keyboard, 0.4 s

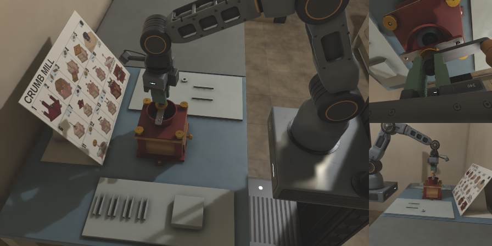R -56 576 581, 0 100 0, 27 0 96, 15. Base. Camera 782, 1 77 64, 100 -2 0

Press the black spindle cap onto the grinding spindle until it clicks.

> s1 i1 x15
